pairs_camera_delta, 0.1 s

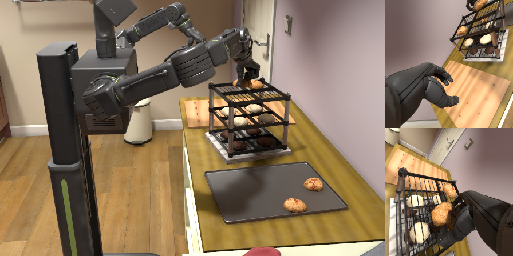R 178 -146 1449, 1 92 39, 53 -33 78, 32, tips 13 9 92, 13 70 93, 6 37 56, -8 35 50, -18 34 45. L 21 -303 1780, 1 92 40, -95 -11 29, 33, tips 12 -17 105, 20 -62 105, 5 -62 105, -8 -34 55, -18 -33 50. Camera 1551, -1 -92 -39

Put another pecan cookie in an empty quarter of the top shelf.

R: position x=-27 y=-18 z=+57 rotation rx=+0.4 ry=-6.3 rz=-2.5 grip=-15 thumb thumb_x=+0 thumb_y=+4 thumb_z=-1 index index_x=+0 index_y=-5 index_z=-1 middle middle_x=+0 middle_y=+0 middle_z=+1 ring ring_x=+0 ring_y=+0 ring_z=+0 little little_x=+0 little_y=-1 little_z=+0 | L: position x=+0 y=+0 z=+0 grip=-1 thumb thumb_x=+0 thumb_y=-1 thumb_z=+0 middle middle_x=+0 middle_y=+0 middle_z=+0 ring ring_x=+0 ring_y=+0 ring_z=+0 little little_x=+0 little_y=+0 little_z=+0
